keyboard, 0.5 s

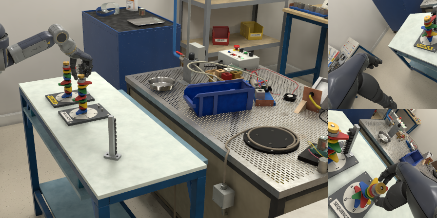R -349 692 1864, 0 100 -1, 64 1 76, 37, tips 15 21 124, 24 72 126, 6 73 125, -10 41 63, -22 40 57. L -728 544 1794, 0 100 0, 5 0 -100, 96, tips 15 12 123, 21 -106 124, 4 -106 125, -13 -107 122, -28 -104 102. Base. Camera 886, 1 41 91, 100 -2 0

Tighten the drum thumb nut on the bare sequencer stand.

R> f1 w1 q55 x3 thumb 0 3 0 index 0 -3 0 middle 0 -2 0 ring 0 -1 1 little 0 0 2 L> d1
